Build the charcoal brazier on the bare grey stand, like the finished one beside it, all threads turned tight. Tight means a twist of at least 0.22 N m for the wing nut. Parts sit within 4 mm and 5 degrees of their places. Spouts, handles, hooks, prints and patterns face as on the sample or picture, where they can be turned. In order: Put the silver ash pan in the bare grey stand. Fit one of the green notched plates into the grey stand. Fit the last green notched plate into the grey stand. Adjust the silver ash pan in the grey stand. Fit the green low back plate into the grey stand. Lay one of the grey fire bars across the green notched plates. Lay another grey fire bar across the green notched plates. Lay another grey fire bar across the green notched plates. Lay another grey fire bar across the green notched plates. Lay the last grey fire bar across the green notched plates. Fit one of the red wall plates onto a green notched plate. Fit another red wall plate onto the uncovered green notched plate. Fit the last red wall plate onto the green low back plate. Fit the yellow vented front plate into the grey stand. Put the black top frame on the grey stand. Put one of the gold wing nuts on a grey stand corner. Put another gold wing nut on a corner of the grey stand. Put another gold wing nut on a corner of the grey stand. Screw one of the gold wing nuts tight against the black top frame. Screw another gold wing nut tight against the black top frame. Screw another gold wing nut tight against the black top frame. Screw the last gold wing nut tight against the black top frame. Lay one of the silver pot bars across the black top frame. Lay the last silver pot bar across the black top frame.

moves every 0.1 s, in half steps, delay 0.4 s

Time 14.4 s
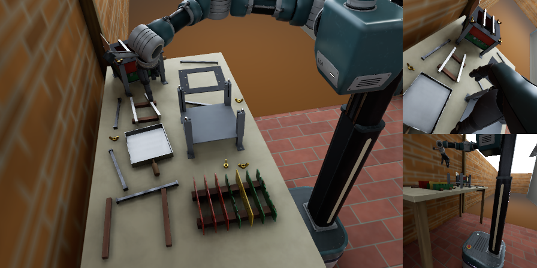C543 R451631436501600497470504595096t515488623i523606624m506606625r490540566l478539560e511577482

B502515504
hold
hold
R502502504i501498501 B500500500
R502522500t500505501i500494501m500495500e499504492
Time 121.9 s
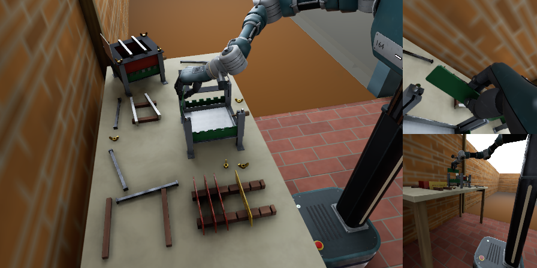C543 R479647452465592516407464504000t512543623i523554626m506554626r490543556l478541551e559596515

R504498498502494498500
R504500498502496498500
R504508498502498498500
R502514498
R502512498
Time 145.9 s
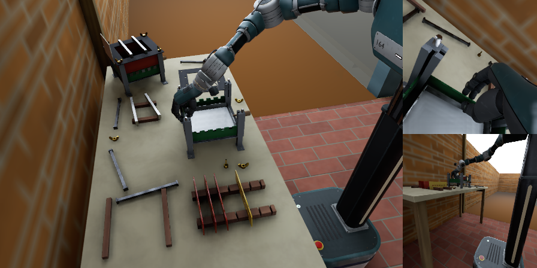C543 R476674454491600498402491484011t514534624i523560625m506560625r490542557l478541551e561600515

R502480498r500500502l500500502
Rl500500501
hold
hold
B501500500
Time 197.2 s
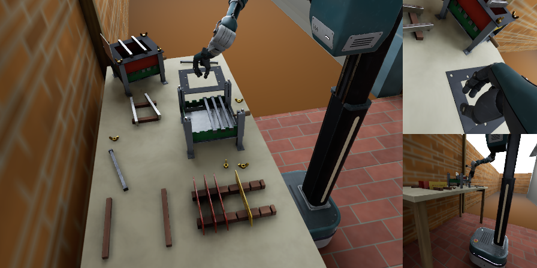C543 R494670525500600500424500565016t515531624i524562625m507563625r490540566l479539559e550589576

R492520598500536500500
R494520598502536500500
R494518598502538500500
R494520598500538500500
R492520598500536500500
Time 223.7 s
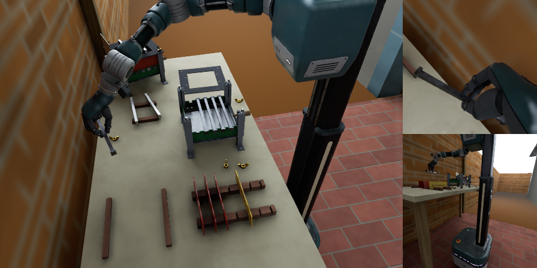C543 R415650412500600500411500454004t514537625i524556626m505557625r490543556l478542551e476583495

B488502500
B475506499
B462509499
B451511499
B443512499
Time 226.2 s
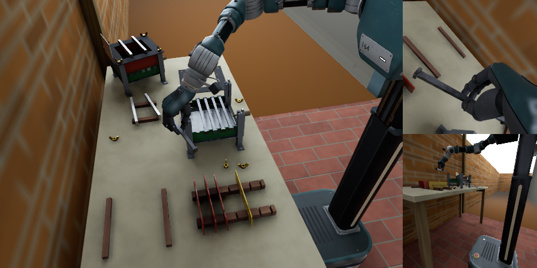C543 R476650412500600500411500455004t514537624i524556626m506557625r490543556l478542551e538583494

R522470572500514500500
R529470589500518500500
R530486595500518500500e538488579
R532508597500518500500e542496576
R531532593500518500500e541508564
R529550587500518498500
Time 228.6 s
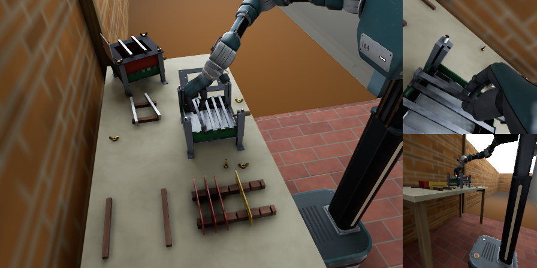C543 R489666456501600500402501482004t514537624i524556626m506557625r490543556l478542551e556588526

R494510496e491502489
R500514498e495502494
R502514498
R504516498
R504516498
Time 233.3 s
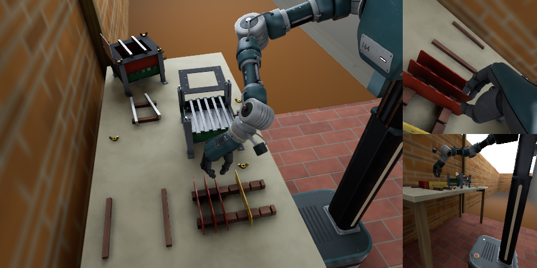C543 R505670380497600500401497483013t515533624i523560625m506561625r490540566l479539560e539600467

hold
hold
hold
hold
R502500500
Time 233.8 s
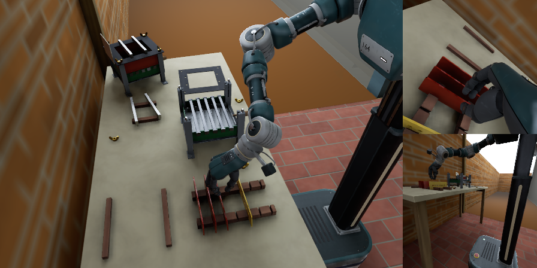C543 R508675370496600500402496482013t515533624i523560625m506561625r490540566l479539560e542605455

hold
R502500502
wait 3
R498508496
R494516496
R496524496498500500500
R500528498
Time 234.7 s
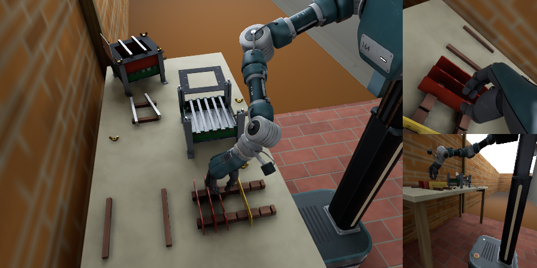C543 R508675371496600500402496482013t515533624i523560625m506561625r490540566l479539560e542605456

R502528498
R502522498e505506490
R502514500
R502504500
hold
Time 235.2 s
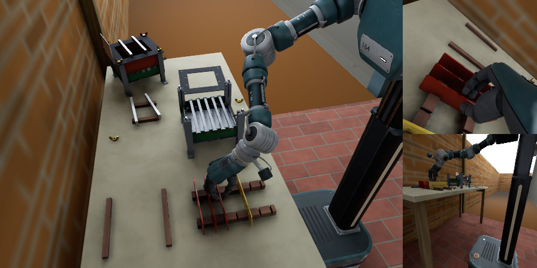C543 R506681370496600499402496482013t515533624i523560625m506561625r490540566l479539560e543608455

hold
Rt500503500i500498500m500498500
Rt500505500i500496500m500496500
Rt500505500m500495500
Rt500505500i500496500m500495500
Rt500505500i500496500m500495500
Rt500505500i500496500m500495500
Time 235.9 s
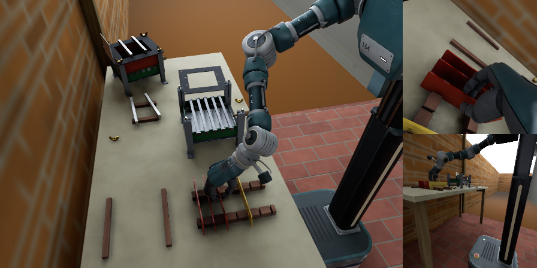C543 R506683370496600499402496482012t515533624i523560625m506560625r490540566l479539560e544608454

Rt499500500i500495500m499500500
Rt501517493i498493497m499493496r500500499l500500499
Rt504534483i496486493m498485491r500500497l500500497
Rt507544472i495481489m498480487l501500497
Rt506542474i496480489m497480487r500500497
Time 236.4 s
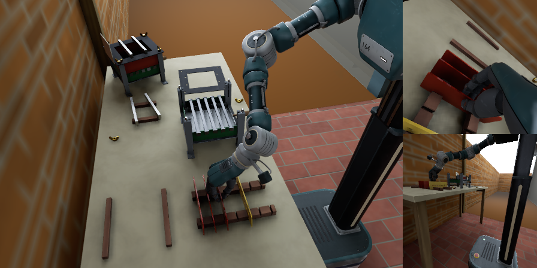C543 R506683370496600499402496482000t515539625i524554626m507554626r490540566l479539560e544608454

Ri496479489m495479487r500500497l501501498
Rl501500498
Rt507541474r500500497l500500498
Rr500500497l500500498
R502496500
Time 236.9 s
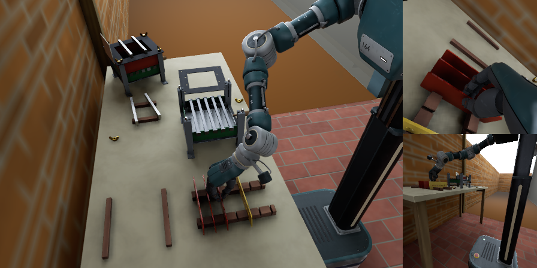C543 R506684370496600499402496482000t515542624i523553625m507553625r491540563l479539557e544609454

R502478500r499501497l500501498
R500458502
R501444514500494500500
R499434532500486502500r500501499l500501499
R495430556500478502500e473450580
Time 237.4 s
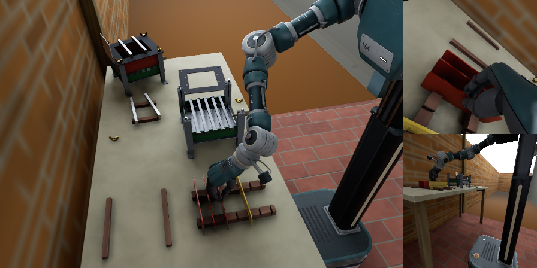C543 R507683370496600499402496482000t515542624i523553625m507553625r491540559l479540553e544608454

R494428574500470502500e476440598
R495428582500466500500r500502499
R495428582500466500500
R496428580500468500500
R496428580500468500500e516438606
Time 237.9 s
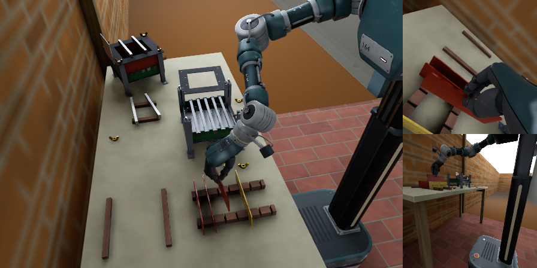C543 R505667379495600498405494470000t515542624i523553625m507553625r490541557l478542551e539600465

R496428580500466502500e524436602
R495432582500466502500e532440597
R495446584500466500500
R493462586498464500500
R493482588498462500500
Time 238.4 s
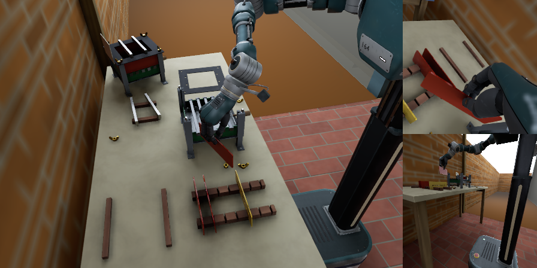C543 R504648401495600496418493442000t515542624i523553625m507553625r490543556l478542551e539585495

R493492590500462500500
R493496588500462500500
R493498588498462502500
R493498588498462502500
R495500588500462500500
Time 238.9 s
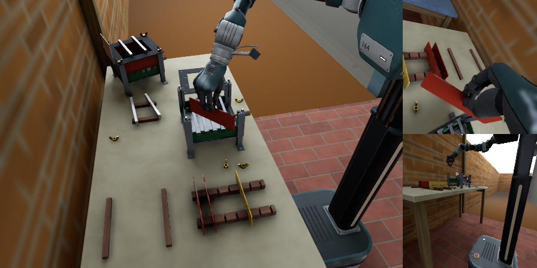C543 R501638425496600493442492419000t515542624i523553625m507553625r490543556l478542551e549573519

R495498586500462500500
R495498586498462500500
R495498588498462500500e513510511
R493498588498462502500e506508504
R493498584498464502500e496504498
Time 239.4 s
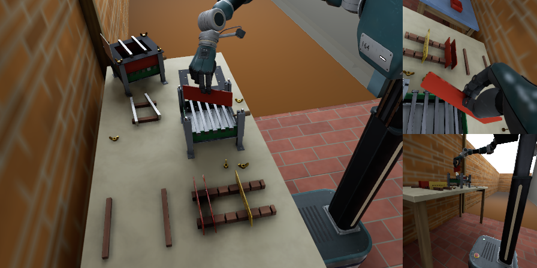C543 R499638449498600491472491404000t515542624i523553625m507553625r490543556l478542551e561577532

R496502578500466500500
R497502562500472500500
R499502542500480500500
R500500520502490500500
R502498506
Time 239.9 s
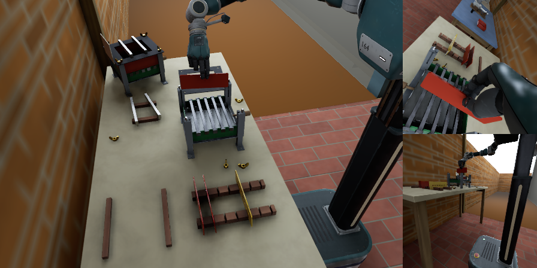C543 R497638473501599488506488401000t515542624i523553625m507553625r490543556l478542551e565580536

hold
hold
R504504500
R506510504500498500500
R506514504
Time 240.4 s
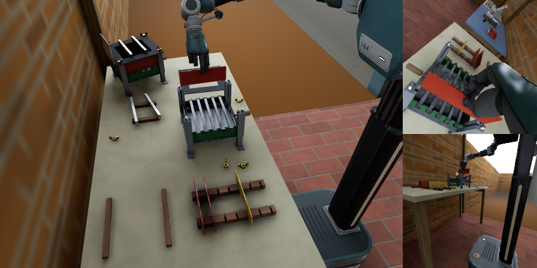C543 R496639481502599488518488402000t515542624i523553625m507553625r490543556l478542551e563580534

R506516498
R504516496
R502516496
R502516498
R504514498
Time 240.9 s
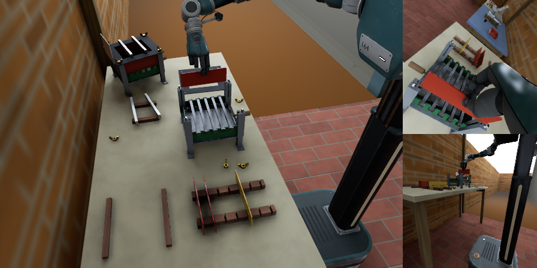C543 R497642482503599488518488402000t515542624i523553625m507553625r490543556l478542551e563581534

R504508498
hold
hold
R502496498
hold
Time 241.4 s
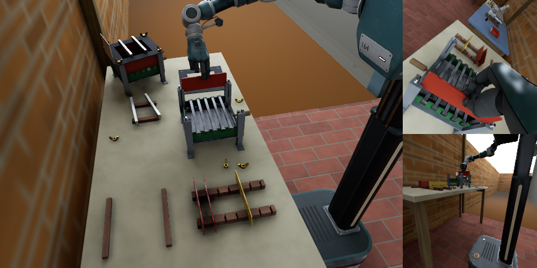C543 R497647482503599489518488402000t515542624i523553625m507553625r490543556l478542551e563583534

Rt507540475m498478486
hold
R504496496
hold
R502496498
R502496498
hold
R504506498
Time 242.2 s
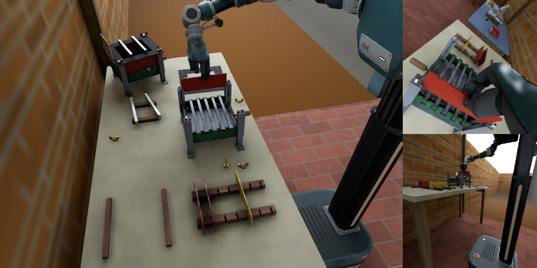C543 R497647482503599489518488402000t515542624i523553625m506553625r490543556l478542551e563584534

R504522496
R502536496
R502542494500498500500
R504540494e489514487
R504530496
R502514496
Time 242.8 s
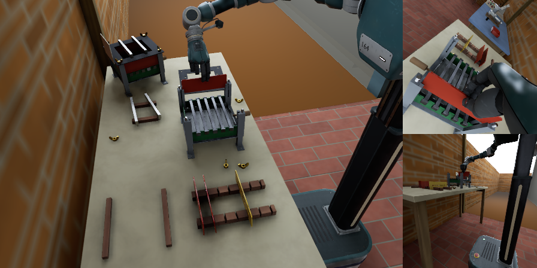C543 R497649482502599489519488402000t515542624i523553625m506553625r490543556l478542551e563585533

R504504496
hold
R504498496
hold
R504500496t503523490i498489495m499489494
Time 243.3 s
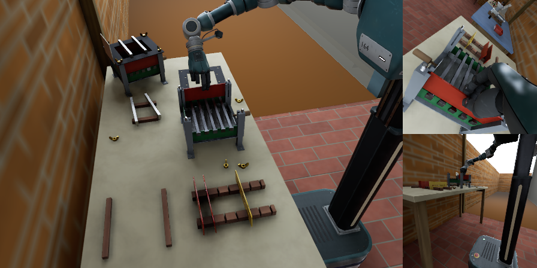C543 R497659482503599489519488403000t515541624i523553625m506553625r490543556l478542551e561588531

Rt499500500i500499500m500499500
Rt500499500i500501500m500501500
Rt500499500i500502500m501502500
Rt500500499i500503500m500502500
Rt500499499i500503500m500503500
Rt501494499i500506500m500506500r500498504l500499501
Rt501494500i500504500r500499503l500498505
R502498498m501504500r500498507l500499504
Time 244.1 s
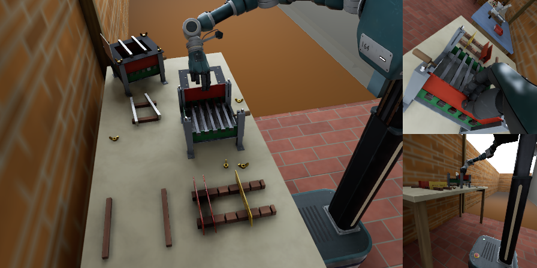C543 R497659482503599489519488403001t514538625i523554625m506554625r490543556l478542551e561588531

Rt500499500l500499503
Rt500501500r500500504l500500502
Rr500500502
Rr500500502l501500502
hold
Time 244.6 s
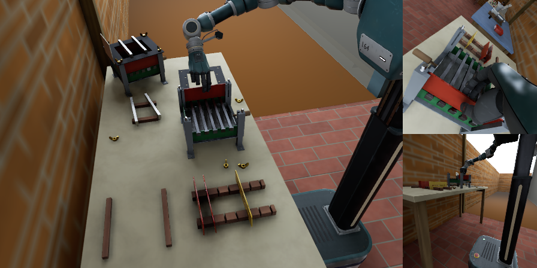C543 R497659481503599489519488403013t515532624i523560625m506560625r490541560l478540555e561588531

Rl500500502
R502486498r500500501l500500501
R502466498l500500501
R503456482502506500500
R506456456502518500500l501499501
R506470430502528500500i501501500
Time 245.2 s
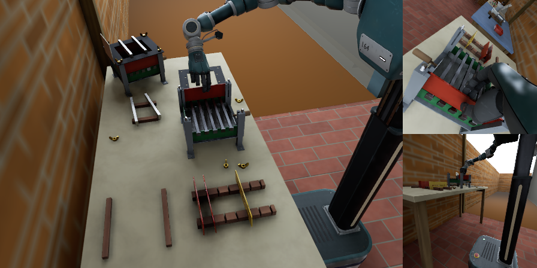C543 R497659481503599489519488403012t515533624i523560625m507561625r490541565l478540559e561588531

R505490414502534500500e502492502
R504506406502536500500e493494493
R504514404500538502500e487494489
R506516404500538502500e479490482
R506514404502538500500e474488476
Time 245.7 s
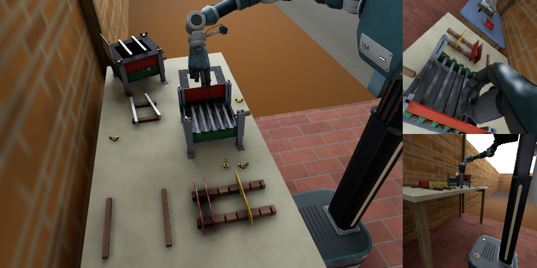C543 R497650471501599490505490401013t515533624i524560625m507561625r490541566l479539560e563584534

R504512406502538500500e465484465
R505512412502536500500e459476457
R505512416502534500500e454468446
R506514420502534500500
R506516422500532500500
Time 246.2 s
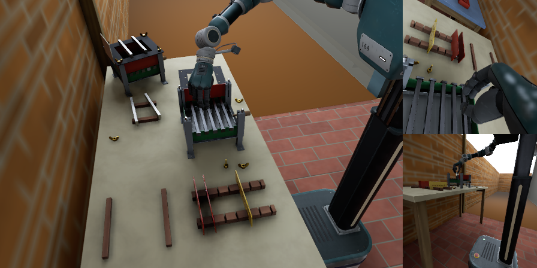C543 R497654446498600492471491405013t515533624i524561625m507561625r490541566l479539560e558582529

R505518418500534498500e472550450
R503522412500538498500
R501524408502540500500
R500524404502540502500
R502528404502540502500e476554404
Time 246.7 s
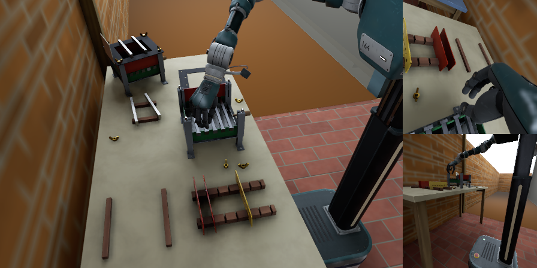C543 R498658424496600494444493418013t515533624i524561625m507561625r490541566l479539560e547576515

R502528404500538500500e480546396
R502528406500538500500e487542391
R504530406502540500500
R504528406502538500500
R503526410502536498500
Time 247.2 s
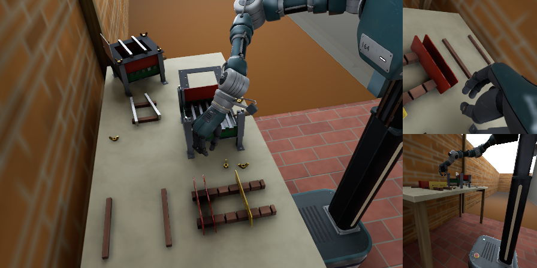C543 R498665399495600497418494443013t515533624i524561625m507561625r490541566l479539560e540593495

R502520426500530500500e516522399
R504516446500522500500e516514423
R502508470500514500500e512506453
hold
hold
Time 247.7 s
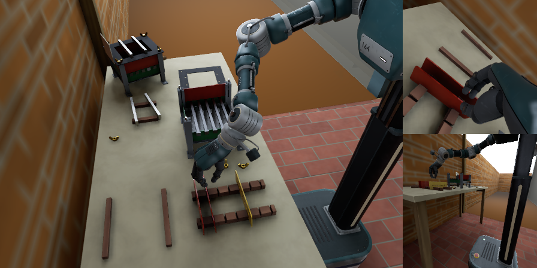C543 R498673375497600499403496474013t515533624i524561625m507561625r490541566l479539560e540604464

hold
hold
hold
R500500500
hold
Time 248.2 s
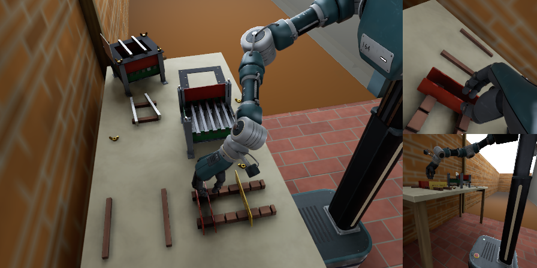C543 R498674369496600499402496482013t515533624i524561625m507561625r490541566l479539560e542605453

R502500500
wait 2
R500510498500500502500
R498520496
R500528496
R500530498
R502530498
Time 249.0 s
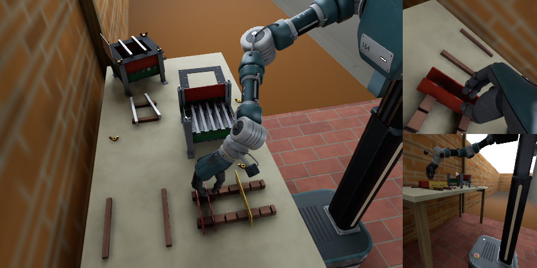C543 R498675369496600499402496482013t515533624i524561625m507561625r490541566l479539560e542605453

R502526498
R502514500
hold
Rm500501501
R502500500
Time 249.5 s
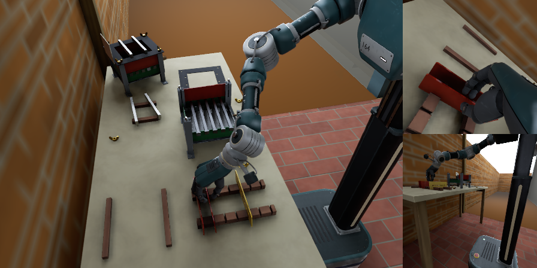C543 R498682369496600499402496482013t515533624i524561625m507561625r490541566l479539560e545609451

Rt500502500i500498500m500499500
Rt500504500i500496500m500495500
hold
Rt500504500i500496500m500495500
Rt500503500i500496500m500495500
Rt500503500i500496500m500495500
Rt500499500i499495500m500499500
